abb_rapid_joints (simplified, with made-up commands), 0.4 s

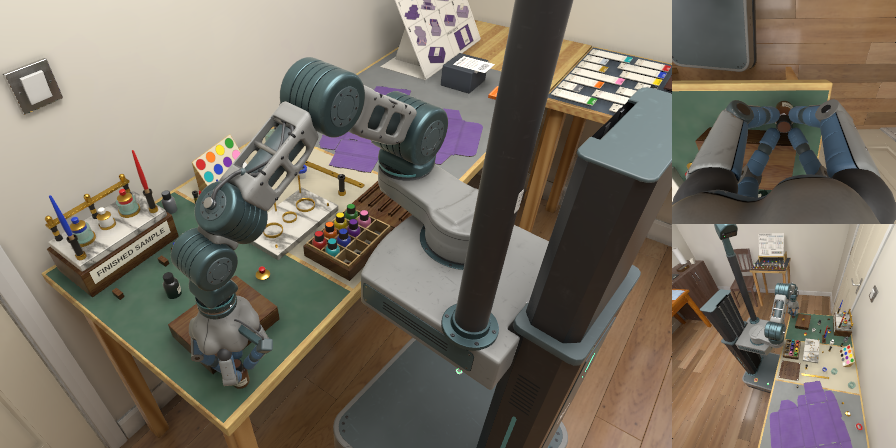R joints 11 -100 47 81 0 52 39, 229 430 820, 0 -1 -100, 65 76 0, 24, tips 0 -21 158, 22 0 157, 0 22 157, -22 0 157. Torso joints 569. Base. Camera -266 662 1595, 53 -53 -67, -73 -68 -3
MoveAbsJ [11.2,-100.4,47.2,81.4,0.0,51.7,39.4], v10, fine, tool0;
g_MoveTo 24.2;
Set_thumb [0.0,-21.4,157.7];
Set_index [22.3,0.0,157.2];
Set_middle [0.0,21.8,157.4];
Set_ring [-21.8,0.0,157.4];
Set_torso [568.9];
Set_base [0.0,0.0,0.0];

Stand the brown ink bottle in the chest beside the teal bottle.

MoveAbsJ [11.1,-100.4,47.8,81.5,0.0,51.0,39.4], v20, fine, tool0;
g_MoveTo 3.0;
Set_thumb [0.0,-18.0,157.8];
Set_index [16.3,0.0,157.2];
Set_middle [0.0,17.4,157.5];
Set_ring [-14.4,0.0,157.4];
